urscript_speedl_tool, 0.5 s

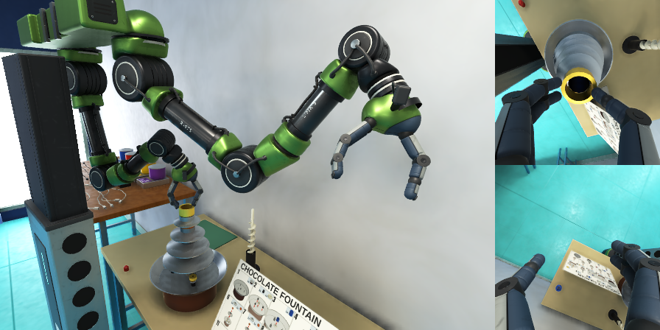R 207 141 421, -31 85 -42, -93 -19 32, 97, tips 0 -58 146, 12 56 147, -12 56 147. L -217 413 923, -1 100 0, 97 1 24, 43, tips 0 29 145, 12 -31 147, -12 -31 146. Base. Camera 810, 1 28 96, 100 -2 0

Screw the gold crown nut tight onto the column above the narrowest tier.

speedl(in_tool([0.000, -0.001, 0.000, 0.00, 0.00, 0.00]), a=5) # right
rq_move(59) # right
set_thumb([0.000, 0.000, 0.000]) # right
set_index([0.000, 0.000, 0.000]) # right
set_middle([0.000, 0.000, 0.000]) # right
speedl(in_tool([-0.002, -0.001, 0.030, 0.00, 0.00, -0.20]), a=5) # left
rq_move(165) # left
set_thumb([0.000, 0.008, 0.001]) # left
set_index([0.000, 0.000, 0.000]) # left
set_middle([0.000, 0.000, 0.000]) # left
set_base([0.000, 0.000, 0.000])
